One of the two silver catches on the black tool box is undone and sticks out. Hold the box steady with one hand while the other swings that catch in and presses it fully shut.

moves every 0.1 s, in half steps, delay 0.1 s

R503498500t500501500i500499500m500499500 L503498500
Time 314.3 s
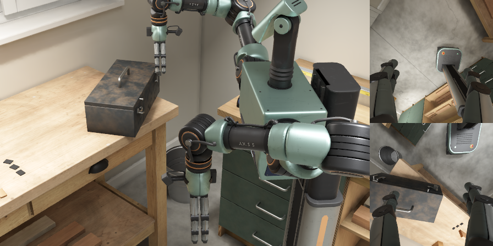C532 R479695675500600500507500400126t500425646i512574647m488574647e553654697 L509704475500600500493500600126t500575645i512426647m488426647e578630439

R499496504500496503500t500509500i500491500m500491500 L497502503504500501500
R493494513500492506500t500512500i500488500m500488500 L489506506510502504500
R486492523500488508500t500511500i500489500m500489500 L479508510518504507500
R481488529500484511500t500508499i500490499m500490499 L473510513524504510500
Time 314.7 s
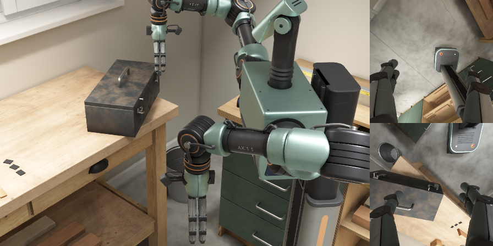C532 R477694678497600500513500401109t500436646i512562647m488562647e553656697 L506705477498600507494493600126t500575645i512426647m488426647e577636435

R478488534500478514500t500507500i500489500m500489500 L466514517528504511500
R475486540502476516500t500506500i500489500m500489500 L461518523533504512500
R472488548502474516500t500506500i500488500m500488500 L454518530538504512500
R474490553503472517500t500507500i500489500m500489500 L447518535543502514500e460658467
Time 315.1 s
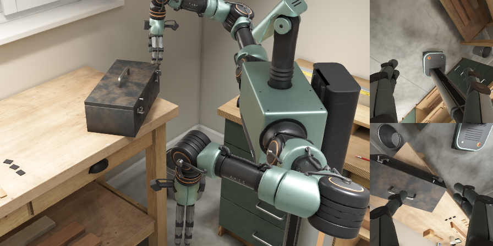C532 R472692685488599499527502404091t500443646i512551647m488551647e552662699 L499709482491596527498473596126t500575645i512426647m488426647e573653426

R475492551504472516500t500508500i500489500m500489500 L447518535543500514500e463638481
R478496543504476513500t500508500i500488500m500488500e486534503 L454516533537500511500e472608495
R484496540506478511500t500508500i500488500m500488500e484534502 L458514529533500509500e469608506
R485500536504478510500t500509500i500488500m500488500e482536502 L458512534534500508500
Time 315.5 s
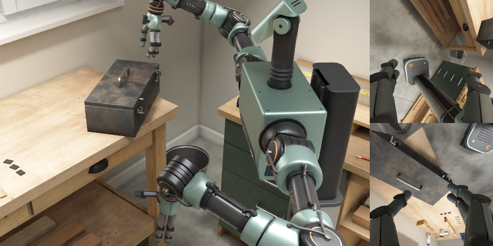C532 R465691696477597497546508412066t500453646i512536647m488536647e549672700 L487712490483581556502444583126t500575645i512426647m488426647e564687422

R484502540504478510500t500509500i500495500m500495500e486528500 L451512542537498508500
R482504538507476510500t500510500i500495500m500495500e489520500 L445514545538498507500
R482508541507474510500t500512500e497506500 L441516552542498505500
R482512541507472510500t500504499i500495499m500495499e508478500 L440516559544498504500
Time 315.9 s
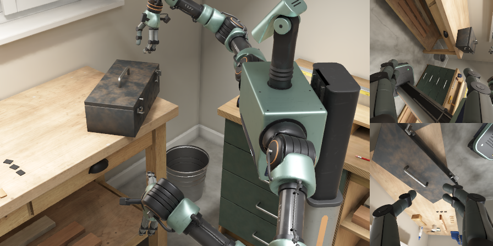C532 R461692704472596497558515420050t500463646i512530647m488530647e547676700 L476715498480564574504425566126t500575645i512426647m488426647e556711429

R482514538506472508500t500503500i500499500m500499500e520450500 L439516569545498502500
R482516536507470507500t500504499i500497499m500497499e518442496 L437516579547500501500
R481520534507468507500t500514497i500491498m500491498e507446493 L433516591548502499500
R479524530507468507500t500501500i500499500m500499500 L433516600547504495500
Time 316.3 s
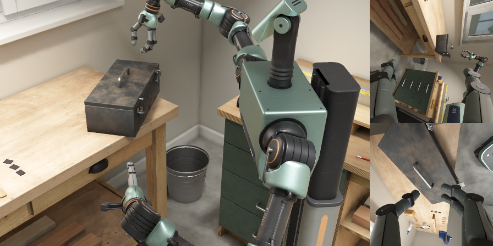C532 R456696713467594494575522438037t500471645i512525646m488525646e549665699 L461718517479532592505406534126t500575645i512426647m488426647e541741458

R478526526509468506500t500500501i500503501m500503501 L436514608544506492500
R478528520507468504500 L441510612540506494500
R479528513507466504500 L448510614535508495500
R479528507507466504500 L453510617531510494500
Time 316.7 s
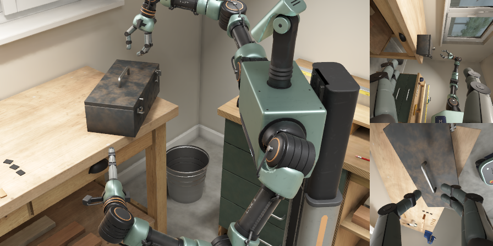C532 R451702717466594491586526455039t500471646i512527647m488527647e547658697 L449721538485507599501400507126t500575645i512426647m488426647e532748482

R480528503507468501500 L460514607525510494500
R482528499507470501500 L464516599520510494500
R484524493504472501500 L470520580513508496500
R487520493503474500500 L475524565508508497500
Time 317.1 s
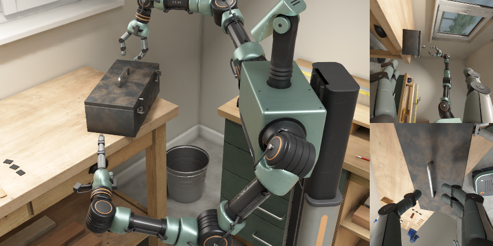C532 R446710718468594487594529480039t500471646i512528647m488528647e538651693 L439725563494489599496401489126t500575645i512426647m488426647e522745507

R490514493503480500500 L479526544506504500500
R493512490503482500500 L482524530503502500500
R496510490503486500500 L485522516
R496506493503490500500 L490516507
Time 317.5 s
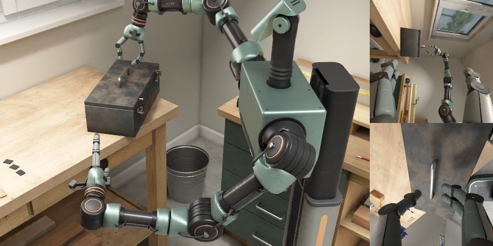C532 R444713717470594485595529493039t500471646i512528647m488528647e533649691 L435729570496486599495401486126t500575645i512426647m488426647e518741511

R499502496501494501500 L496510501
hold
hold
hold
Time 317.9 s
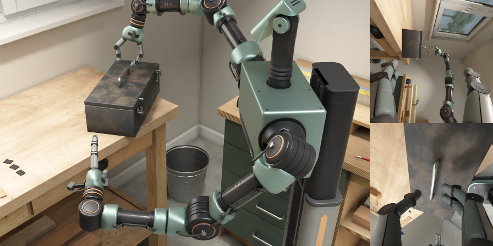C532 R443714716471594484596529496039t500471646i512528647m488528647e531649690 L434732571496486599495401486126t500575645i512426647m488426647e516740511

hold
R504496496
R506496494 L503496494
R508494494
hold
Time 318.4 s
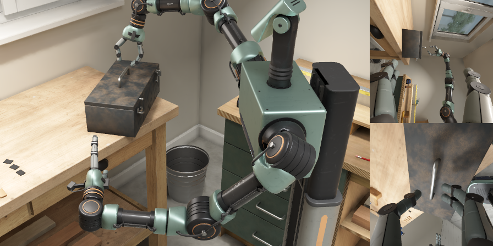C532 R443714716471594484596529496039t500471646i512528647m488528647e532649690 L434731570496486599495401486126t500575645i512426647m488426647e516740511

hold
hold
R513484487499496501500
R520470477497492506500
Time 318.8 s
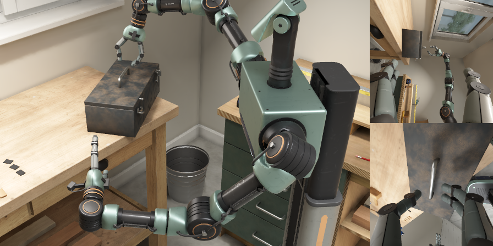C532 R444713716471594484596529496039t500471646i512528647m488528647e532649690 L434731570496486599495401486126t500575645i512426647m488426647e516740511

R525456471497486511500
R526450467497482514500
R525442463499478516500
R522436460502476518500
